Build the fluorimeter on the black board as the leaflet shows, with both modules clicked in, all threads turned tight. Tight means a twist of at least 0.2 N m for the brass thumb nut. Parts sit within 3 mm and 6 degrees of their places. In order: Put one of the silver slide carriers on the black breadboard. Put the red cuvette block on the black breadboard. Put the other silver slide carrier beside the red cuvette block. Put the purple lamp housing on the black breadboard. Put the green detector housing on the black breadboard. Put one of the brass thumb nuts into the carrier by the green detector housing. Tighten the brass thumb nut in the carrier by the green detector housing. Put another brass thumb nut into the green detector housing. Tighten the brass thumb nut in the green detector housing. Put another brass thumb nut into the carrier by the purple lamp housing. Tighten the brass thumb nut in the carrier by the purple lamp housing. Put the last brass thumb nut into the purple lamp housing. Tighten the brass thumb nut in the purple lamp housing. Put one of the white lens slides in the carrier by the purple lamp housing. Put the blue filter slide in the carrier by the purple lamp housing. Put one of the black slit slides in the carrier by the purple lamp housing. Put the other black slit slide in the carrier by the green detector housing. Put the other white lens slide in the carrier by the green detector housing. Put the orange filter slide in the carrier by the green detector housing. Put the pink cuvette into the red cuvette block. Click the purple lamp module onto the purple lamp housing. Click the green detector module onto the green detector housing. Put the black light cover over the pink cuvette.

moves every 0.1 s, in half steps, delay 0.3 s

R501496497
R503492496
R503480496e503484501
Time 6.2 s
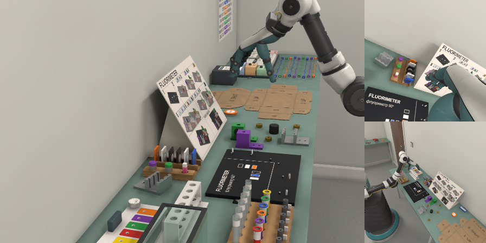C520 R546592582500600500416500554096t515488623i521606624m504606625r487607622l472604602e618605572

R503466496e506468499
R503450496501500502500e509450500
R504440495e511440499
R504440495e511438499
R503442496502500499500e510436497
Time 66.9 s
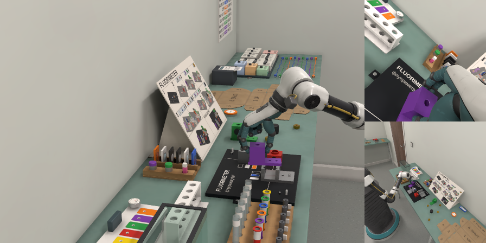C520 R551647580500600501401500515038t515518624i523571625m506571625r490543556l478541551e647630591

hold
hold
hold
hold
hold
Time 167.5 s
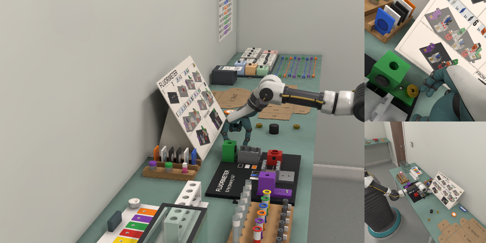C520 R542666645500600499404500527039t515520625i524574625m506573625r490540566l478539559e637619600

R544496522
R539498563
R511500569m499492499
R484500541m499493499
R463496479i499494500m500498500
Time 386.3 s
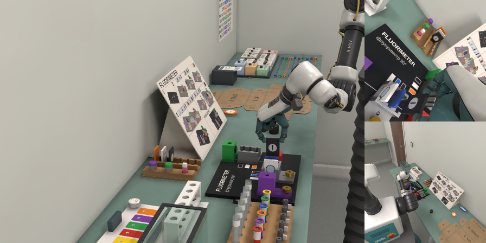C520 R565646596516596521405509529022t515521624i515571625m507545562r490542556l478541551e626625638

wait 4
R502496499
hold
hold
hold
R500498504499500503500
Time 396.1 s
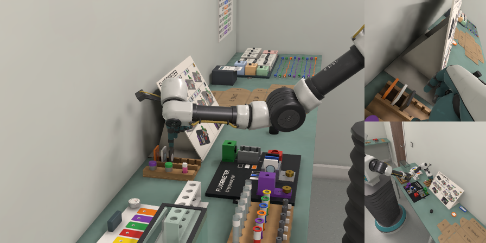C520 R489650615492599509521493597033t515514624i515579625m506543574r490540566l479539560e568613573

hold
hold
R504522498
R504548498500498500500
R504560498
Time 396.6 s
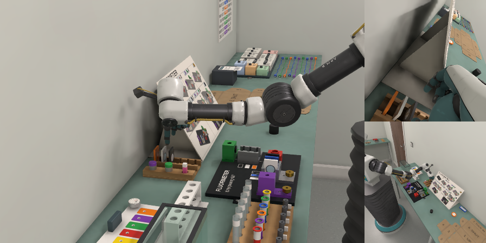C520 R488650619489599512527492596033t515514624i515579625m506543574r490540566l479539560e566610573

R504546498
R504524498
hold
hold
hold
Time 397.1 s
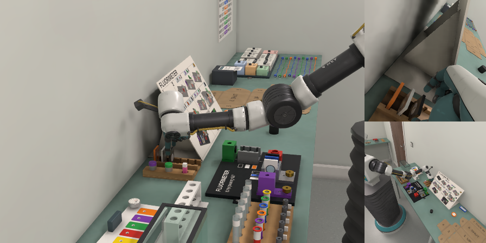C520 R488660619489599512527492596033t515514624i515579625m506543574r490540566l479539560e566611572

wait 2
R502498499t500505500i500495500
hold
Rt500505500i500495500
Rt500504500i500496500
R504496498t500504500i500496500
Ri500496500
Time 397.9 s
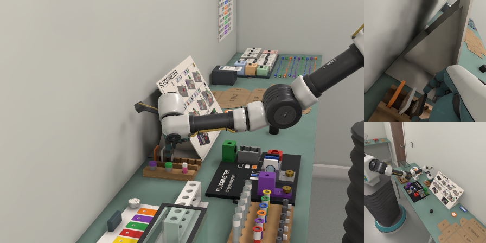C520 R488661619489599512527492596027t516517624i515576625m506543574r490540566l479539560e566611572

Rt500501500i500499500
Rt500505499i501495499m500500499r500501499l500500499
Rt500510498i501490498m500500497r500500497l500500497
Rt500510498i501489498l501500497
Rt501511498i501489498m500500497r500500497
Ri501489498m500500497r500500497l501501498
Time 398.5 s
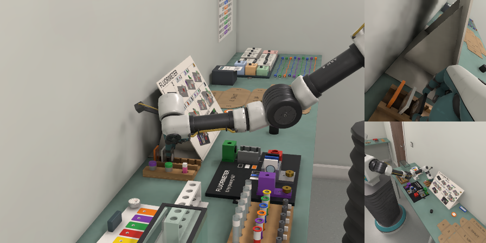C520 R488661619489599512527492596022t516521624i516572625m506543574r490540565l479539559e566611572

R504490498m500500497l500500498
R504482498m500500497r500500497l500500498
R502466499m500500497l500500498
R502450499m500500497r500501497l500501498
R502428499
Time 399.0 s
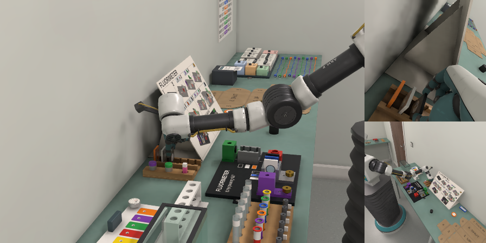C520 R488660619489599512527492596021t516521624i515571625m506543569r490540561l479540555e566611572

R505412497m500501497l500501498
R513398499500498500500
R527396499500496500500r500501499l500501498
R554422498500492500500
R579460498500490500500
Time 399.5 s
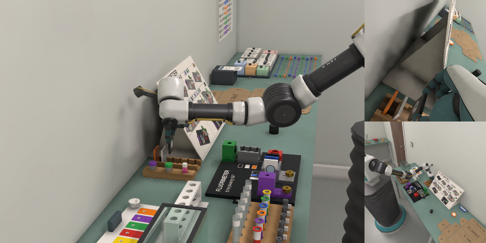C520 R488647619489599512527492596022t516521624i515571625m506544564r490541557l478541552e566611574

R571508497501490497500m500501499r499501499
R546536500
R517540498
R505520497500500500500
R501502497
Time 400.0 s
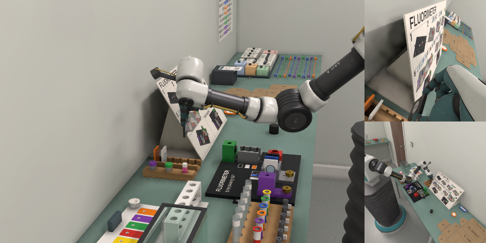C520 R501636619488599511520491598022t516521624i515571625m506545563r490542556l478542551e576618582

hold
hold
hold
hold
hold
R504496498
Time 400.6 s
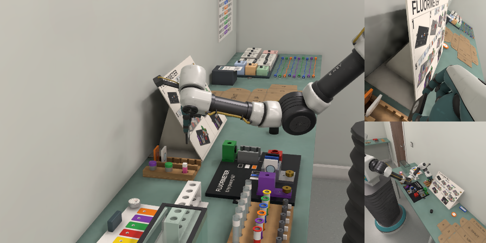C520 R501641619489599511520491598022t516521624i515571625m506545562r490542556l478542551e579620583

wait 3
B498502498
B492509491
B483519480
B475530470
B469537463
B467540461
B467539462
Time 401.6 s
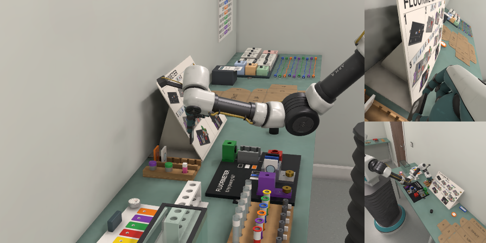C520 R507642620490599511522491597022t516521624i515571625m506545562r490542556l478542551e584620582

B472533467
B479525474
B488514485
hold
hold
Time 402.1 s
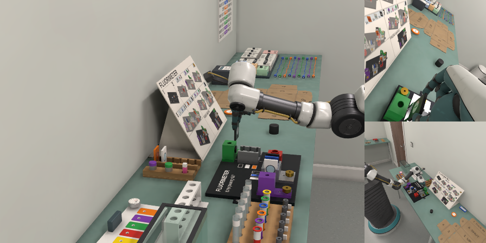C520 R543640620490599513535491593022t516521624i515571625m506545562r490542556l478542551e613620573

hold
hold
hold
hold
hold
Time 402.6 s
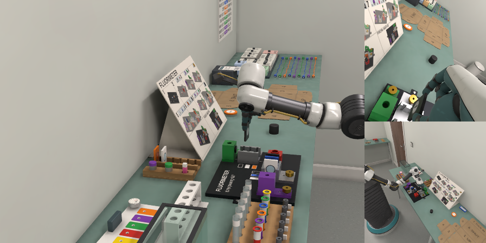C520 R548641622491599513537492592022t516521624i515571625m506545562r490542556l478542551e618620572

hold
hold
hold
hold
hold
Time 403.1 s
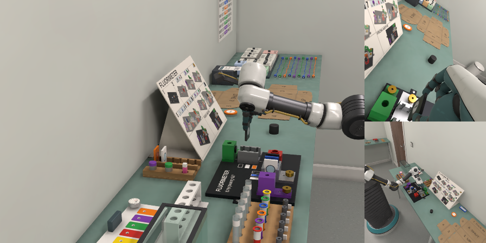C520 R549641621491599513537491592022t516521624i515571625m506545562r490542556l478542551e618620572

hold
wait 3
R491504505500494500500
R483512511500490500500
R482524512500488500500
R489530508
